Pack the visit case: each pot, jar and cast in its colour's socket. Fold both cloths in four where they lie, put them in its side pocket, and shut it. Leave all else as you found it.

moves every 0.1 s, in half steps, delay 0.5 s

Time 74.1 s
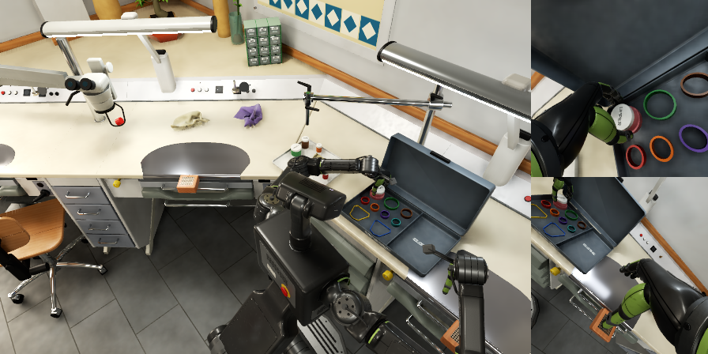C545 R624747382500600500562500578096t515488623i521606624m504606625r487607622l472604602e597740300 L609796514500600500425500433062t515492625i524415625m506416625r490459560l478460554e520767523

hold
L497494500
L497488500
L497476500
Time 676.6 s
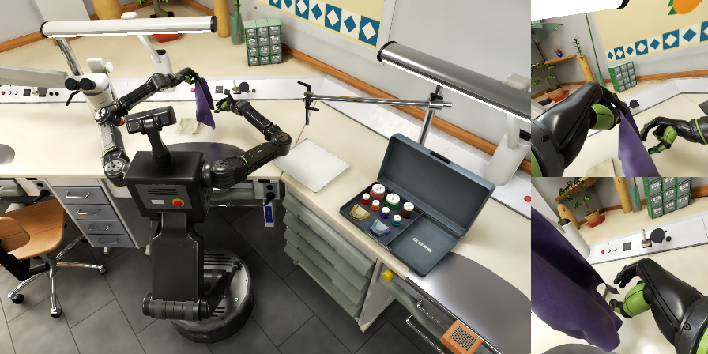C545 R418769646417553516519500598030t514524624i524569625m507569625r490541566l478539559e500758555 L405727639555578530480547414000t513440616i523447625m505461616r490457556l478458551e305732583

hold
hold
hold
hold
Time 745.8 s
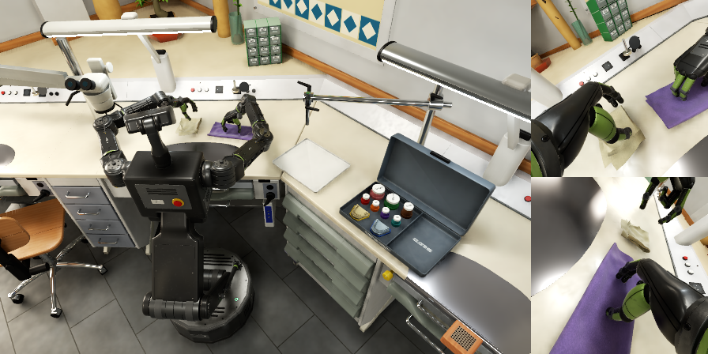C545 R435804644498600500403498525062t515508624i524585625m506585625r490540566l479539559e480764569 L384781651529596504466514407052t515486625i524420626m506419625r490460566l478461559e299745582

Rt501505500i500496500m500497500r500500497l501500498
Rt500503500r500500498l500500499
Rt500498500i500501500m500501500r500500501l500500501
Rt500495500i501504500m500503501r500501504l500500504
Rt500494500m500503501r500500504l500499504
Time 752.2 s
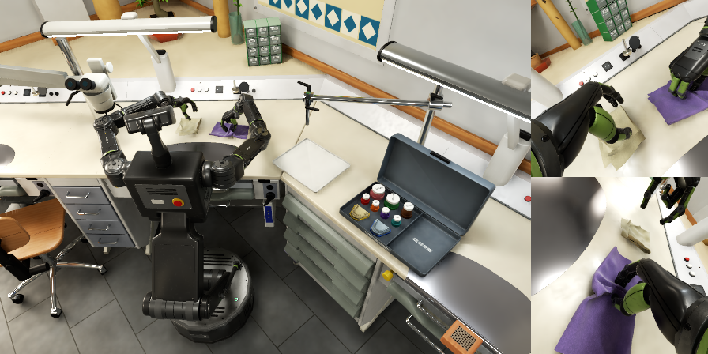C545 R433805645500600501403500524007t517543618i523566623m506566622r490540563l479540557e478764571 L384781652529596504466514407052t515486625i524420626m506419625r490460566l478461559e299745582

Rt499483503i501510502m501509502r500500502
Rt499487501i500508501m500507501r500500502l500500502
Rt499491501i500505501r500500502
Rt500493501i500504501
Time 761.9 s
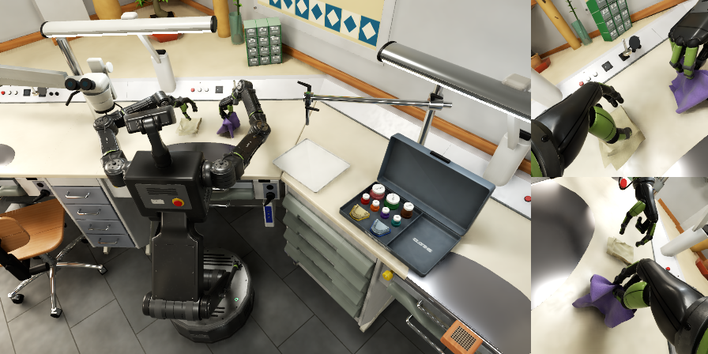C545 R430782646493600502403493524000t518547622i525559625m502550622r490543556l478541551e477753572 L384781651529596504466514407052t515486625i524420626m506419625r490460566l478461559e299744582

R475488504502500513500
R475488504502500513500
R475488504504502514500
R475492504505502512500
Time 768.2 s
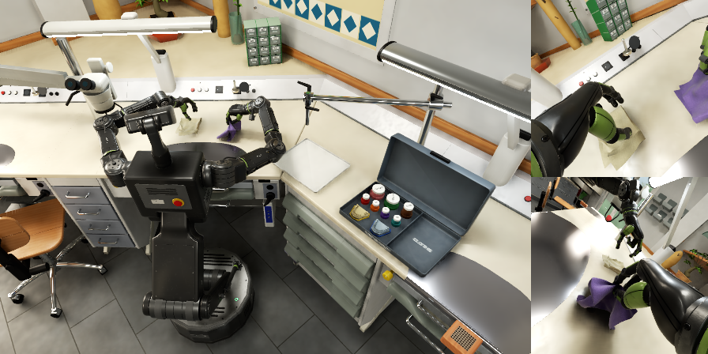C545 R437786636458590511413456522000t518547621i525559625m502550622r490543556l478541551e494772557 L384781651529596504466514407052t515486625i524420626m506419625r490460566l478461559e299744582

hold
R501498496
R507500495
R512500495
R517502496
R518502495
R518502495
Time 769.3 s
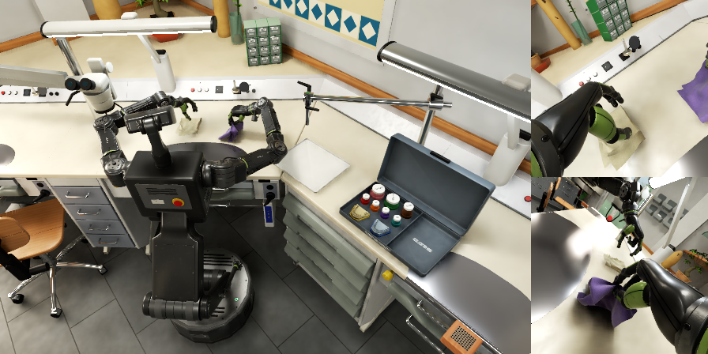C545 R441787635458590511413456522000t518547621i525559625m502550622r490543556l478541551e496772556 L384781651529596504466514407052t515486625i524420626m506419625r490460566l478461559e299744582

R511502497
R507500495
R503498497
hold
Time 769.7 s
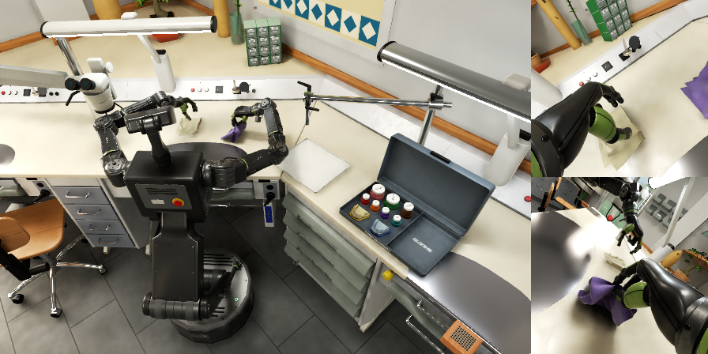C545 R445788634458590511413456522000t518547621i525559626m502550622r490543556l478541551e497772555 L384781651529596504466514407052t515486625i524420626m506419625r490460566l478461559e299744582

hold
hold
hold
hold
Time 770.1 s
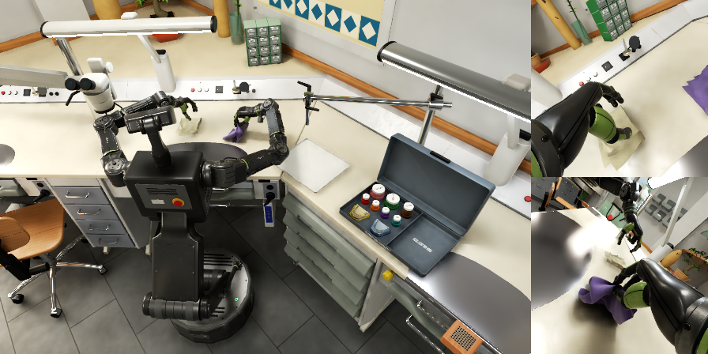C545 R447789634457590511413456522000t518547621i525559625m502550622r490543556l478541551e497772554 L384781651529596504466514407052t515486625i524420626m506419625r490460566l478461559e299744582

R503500497
R505502497
R513506498500500497500
R517508496
R518510495500498497500
R518510495498498496500
R520508496498498496500
R520508496498498496500
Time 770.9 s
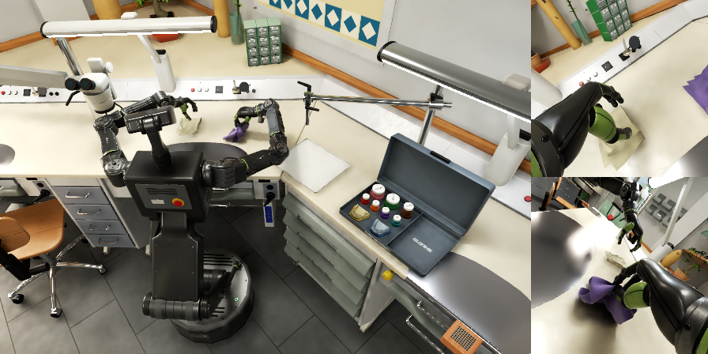C545 R448789634458590511413456522000t518547621i525559625m502550622r490543556l478541551e497772554 L384781651529596504466514407052t515486625i524420626m506419625r490460566l478461559e299744582

R517510496500498494500
R514510496500500492500
R514510496498500490500
R514510496497498489500
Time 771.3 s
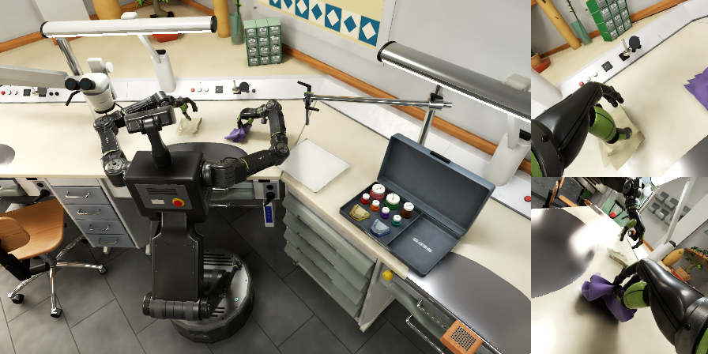C545 R452792633460591510411459521000t518547621i525559625m502550622r490543556l478541551e498772554 L384781651529596504466514407052t515486625i524420626m506419625r490460566l478461559e299744582

R512510495497498489500
R512510495499498489500
R512510495499498489500
R514510496498500487500
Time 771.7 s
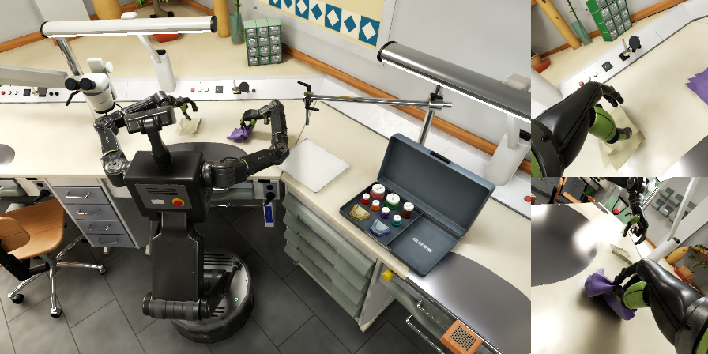C545 R457795633464593509409463521000t518547621i525559625m502550622r490543556l478541551e498771554 L384781651529596504466514407052t515486625i524420626m506419625r490460566l478461559e299744582

R513510498496500486500
R510508498496500486500
R505506497498500490500e500488506
R503504497500500494500
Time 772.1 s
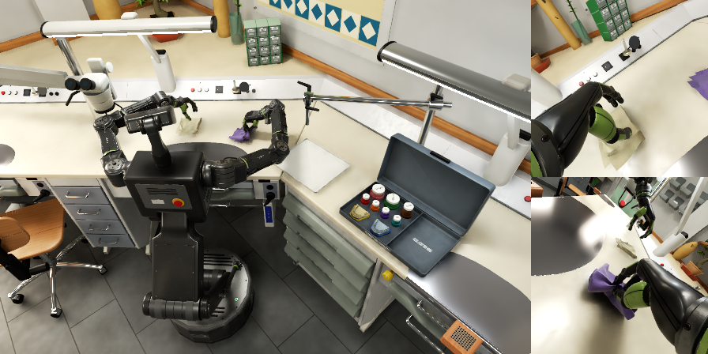C545 R460798632472596507406471520000t518547621i525559625m502550622r490543556l478541551e498770554 L384781651529596504466514407052t515486625i524420626m506419625r490460566l478461559e299744582

R503500497500500497500
hold
hold
hold
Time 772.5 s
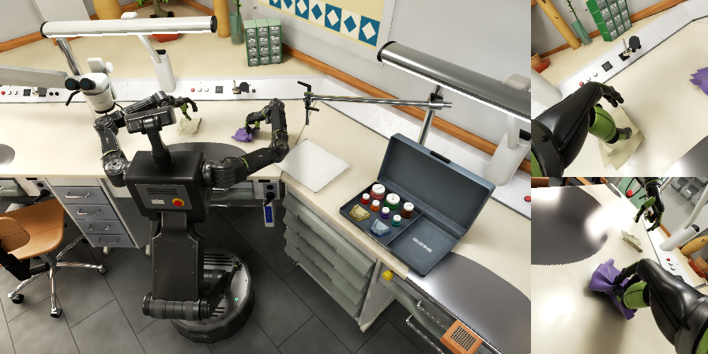C545 R463800632481598504404480520000t518547621i525559625m502550622r490543556l478541551e498768555 L384781651529596504466514407052t515486625i524420626m506419625r490460566l478461559e299745582

R496498499500500497500t501523487i496482493m503492495l500500501
R494498497500500494500t499510495i497489496m503497498r500500503l501498502
R494500497500500492500t497494501i498497499m503505501r500499504l501498505
R496500499500500492500t496486503i498502500m501511503r500498508l501498507
R496500499498500493500t496484503i499503500m502512503
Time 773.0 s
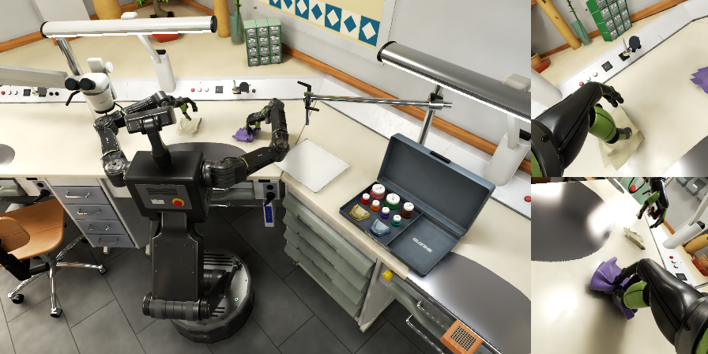C545 R464801632483598504404482520000t518547621i525559625m502550622r490543556l478541551e498768555 L384781651529596504466514407052t515486625i524420626m506419625r490460566l478461559e299745582

R496500499498500493500t497486502i500506500m502510502r500499504
R496498499500500494500t499494500i500504500m501504500r500500502l500500502
R497496497500500497500t500496500i500504500m500503500
R500498497499500499500t501499500
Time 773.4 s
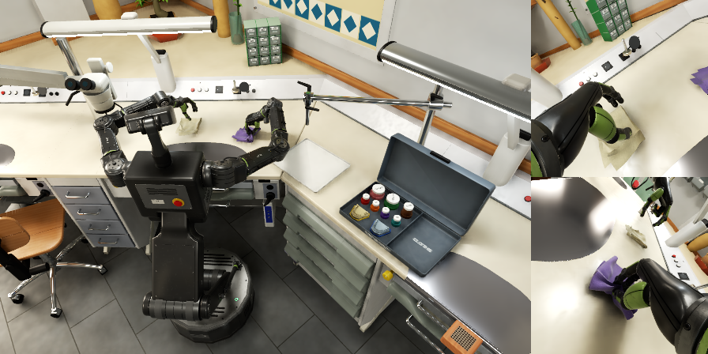C545 R463801632488599503403487520001t517541623i524558625m505556624r490541561l478539556e498767555 L384781651529596504466514407052t515486625i524420626m506419625r490460566l478461559e299745582

R500498497499500499500t501497500i500504500m500504500
R499498499500500497500
Rt500495500i500505500m500504500
Ri500503500m500503500
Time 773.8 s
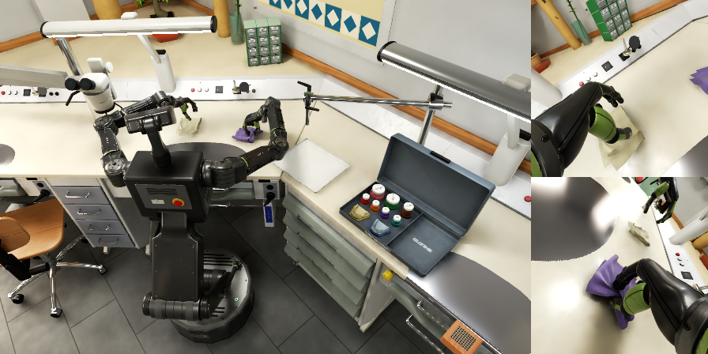C545 R463802632491600502403491520021t514528624i524564625m506565625r490541566l478539559e498766556 L384781651529596504466514407052t515486625i524420626m506419625r490460566l478461559e299745582

R500496497500500497500t500495500i500504500m500504500
Rt500497500
Rt500496500i500504500m500504500
Ri500503500m500503500
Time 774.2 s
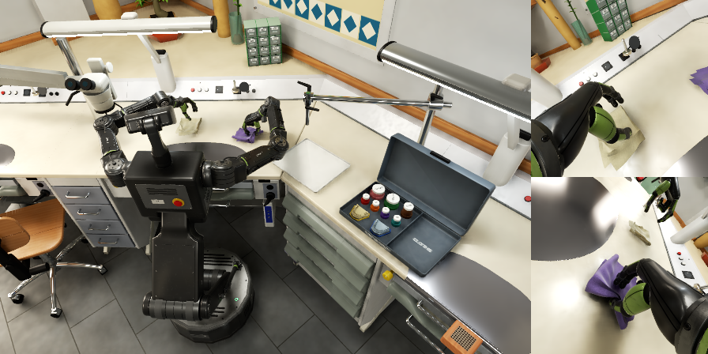C545 R463802632493600502402493521029t515525624i524569625m506569625r490541566l478539560e497766556 L384781651529596504466514407052t515486625i524420626m506419625r490460566l478461559e299745582

R500498497500500497500t500495500i500505500m500505500
hold
Rt500495500i500504500m500504500
R499498499499500499500i500503500
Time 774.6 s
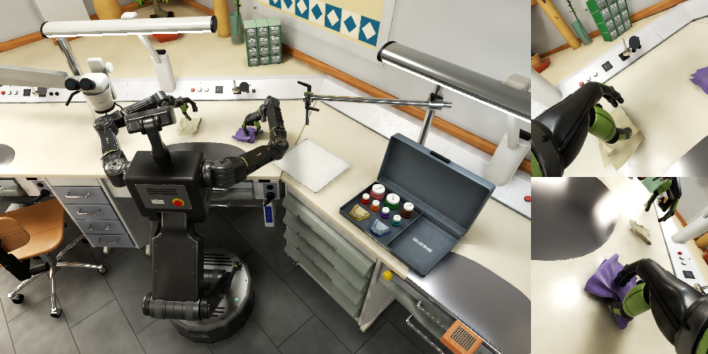C545 R463802632494600502402494521040t515520624i524574625m506574625r490541566l478539560e497766556 L384781651529596504466514407052t515486625i524420626m506419625r490460566l478461559e299745582

hold
hold
R500498497501500499500
hold
hold
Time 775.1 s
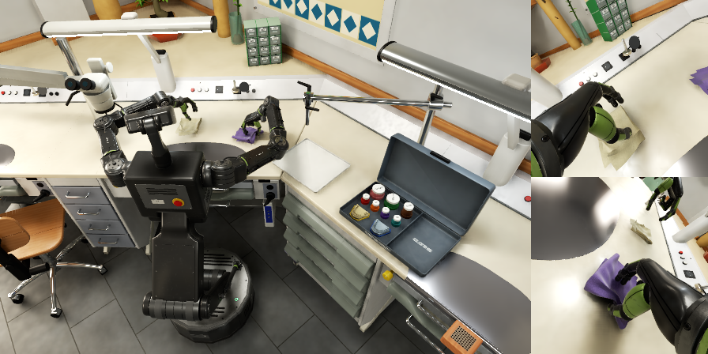C545 R463802632495600501402495521050t515514624i524579625m506579626r490541566l478539560e497766557 L384781651529596504466514407052t515486625i524420626m506419625r490460566l478461559e299745582

R500494497t500499500i500501500m500501500
R503490497t500498500i500503500m500503500
R507486495t500498500
R510484495t500498500
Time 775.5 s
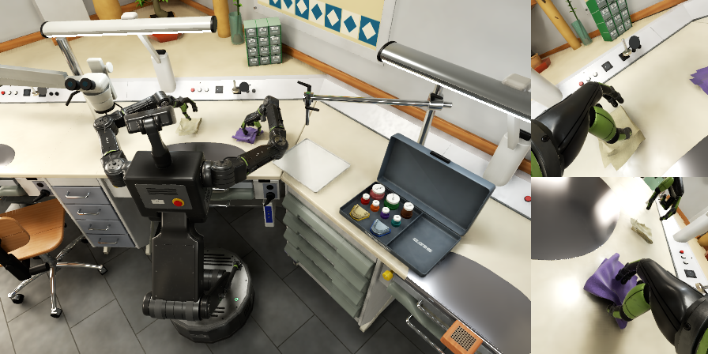C545 R464802632496600501402496521052t515513624i524580625m506580626r490541566l478539560e497766557 L384781651529596504466514407052t515486625i524420626m506419625r490460566l478461559e299745582

R507474498m500501500
R503466503500502497500t500498500i500501500m500501500
R500462503498504496500
R499460501i500501500m500501500
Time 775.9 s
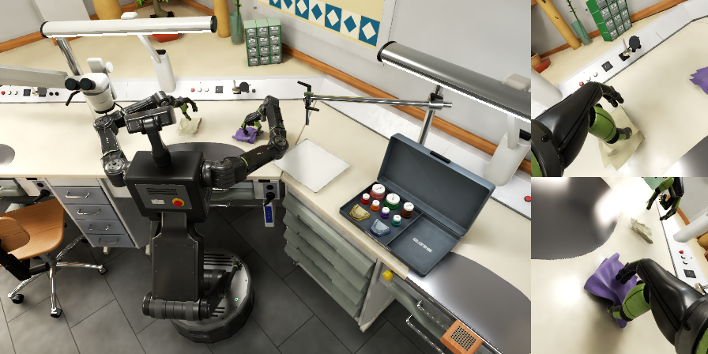C545 R464801632496600501402496521055t515512624i524582625m507582626r490541566l478539560e498765556 L384781651529596504466514407052t515486625i524420626m506419625r490460566l478461559e299745582

R499460501500502497500
R501462501500502497500
R500472500
R499480499500502500500
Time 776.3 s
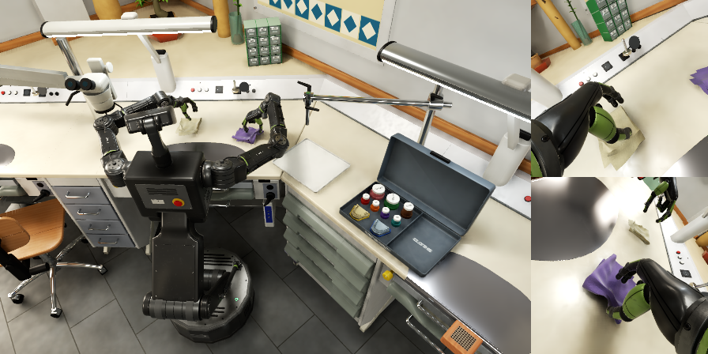C545 R466795632497600501402497522058t515510624i524583625m507583625r490541566l478539560e497762557 L384781651529596504466514407052t515486625i524420626m506419625r490460566l478461559e299745582

R499490499
hold
hold
R494502497500504500500
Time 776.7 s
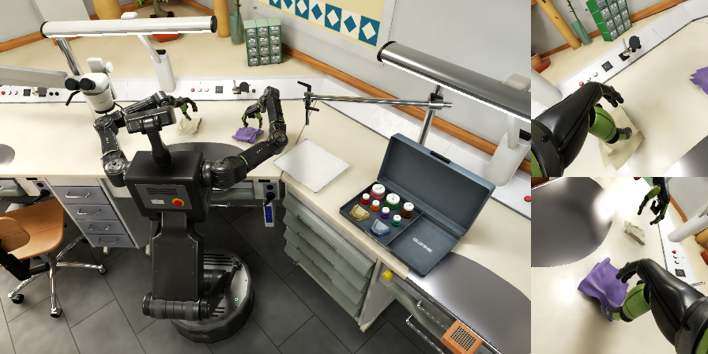C545 R466788633499600501403499523059t515510624i524584625m507584625r490541566l478539560e497758559 L384781651529596504466514407052t515486625i524420626m506419625r490460566l478461559e299745582

R490508499500508500500t500501500m500499500
R486516498501514499500t501507500i500497500m500497500r500500499l501500499
R480520498501518499500t500504500i500496500m500496500r500499500l501500500
R479522500500520500500t501510499i500494500m500495499r500500499l501501499
